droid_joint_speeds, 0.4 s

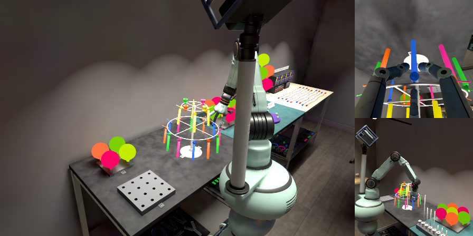R joints 44 31 111 33 49 161, 358 -232 940, 13 36 -92, -65 73 19, 52, tips 0 -19 148, 17 10 148, -54 32 147. Torso joints 305. Base. Camera -385 866 1579, 63 -65 -42, -70 -71 4

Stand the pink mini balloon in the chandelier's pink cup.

[0.00, 0.00, 0.00, 0.00, 0.00, 0.00, 0.54, 0.000, -0.022, 0.003, 0.011, 0.006, 0.001, 0.000, 0.000, 0.000, 0.000, 0.000, 0.000, 0.000]
